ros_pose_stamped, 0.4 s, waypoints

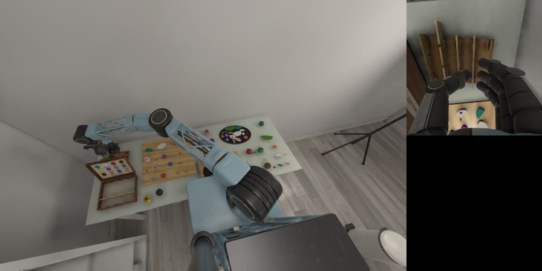R 554 745 84, 4 0 -100, 99 -9 4, 14, tips 0 -20 176, 30 17 178, 0 17 178, -30 17 178. Base. Head -12 57. Camera 9 189 985, 53 -11 -84, -20 -98 0
pose: {position: {x: 0.5538, y: 0.7455, z: 0.0838}, orientation: {x: 0.739, y: 0.673, z: 0.017, w: 0.015}}
gripper: {position: 0.0138}
thumb: {thumb_x: 0.0000, thumb_y: -0.0198, thumb_z: 0.1762}
index: {index_x: 0.0303, index_y: 0.0169, index_z: 0.1783}
middle: {middle_x: 0.0000, middle_y: 0.0173, middle_z: 0.1785}
ring: {ring_x: -0.0303, ring_y: 0.0171, ring_z: 0.1784}
base: {forward: 0.0000, left: 0.0000, turn_left: 0.000}
head: {pan: -0.204, tilt: 0.998}

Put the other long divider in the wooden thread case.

pose: {position: {x: 0.5532, y: 0.7464, z: 0.0363}, orientation: {x: 0.739, y: 0.673, z: 0.017, w: 0.015}}
gripper: {position: 0.0133}
thumb: {thumb_x: 0.0000, thumb_y: -0.0197, thumb_z: 0.1763}
index: {index_x: 0.0303, index_y: 0.0167, index_z: 0.1784}
middle: {middle_x: 0.0000, middle_y: 0.0172, middle_z: 0.1785}
ring: {ring_x: -0.0303, ring_y: 0.0170, ring_z: 0.1785}
